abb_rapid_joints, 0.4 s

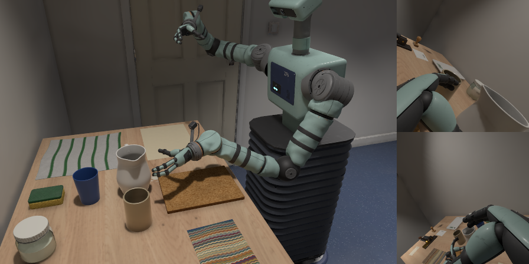R joints 63 76 -19 113 134 -56 80, 436 -124 429, -24 92 -32, 97 26 0, 81, tips 13 -10 103, 18 89 104, 3 90 105. L joints 28 6 -8 96 -29 -58 148, 644 213 118, 95 -29 -14, -29 -96 0, 81, tips 13 23 96, 18 -101 97, 3 -102 98. Torso joints 264. Camera 730 1022 624, -24 -86 -45, -96 27 0
T_ROB_R: MoveAbsJ [63.5,75.8,-19.4,113.3,133.9,-55.8,79.9], vmax, fine, tool0;
T_ROB_R: g_MoveTo 80.6;
T_ROB_R: Set_thumb [12.6,-10.3,103.3];
T_ROB_R: Set_index [17.8,89.0,104.3];
T_ROB_R: Set_middle [3.4,89.6,105.3];
T_ROB_L: MoveAbsJ [28.2,6.3,-8.4,96.3,-28.6,-58.0,148.5], vmax, fine, tool0;
T_ROB_L: g_MoveTo 80.6;
T_ROB_L: Set_thumb [12.5,22.6,96.2];
T_ROB_L: Set_index [17.8,-101.4,97.0];
T_ROB_L: Set_middle [3.1,-101.7,97.9];
Set_torso [264.3];

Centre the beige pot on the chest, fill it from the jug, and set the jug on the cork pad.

T_ROB_R: MoveAbsJ [63.5,75.9,-19.3,113.3,133.9,-55.8,80.0], vmax, fine, tool0;
T_ROB_L: MoveAbsJ [36.7,5.8,-8.0,82.3,-33.3,-54.4,154.0], vmax, fine, tool0;
T_ROB_L: Set_thumb [12.5,22.7,96.1];
T_ROB_L: Set_index [17.8,-101.9,96.2];
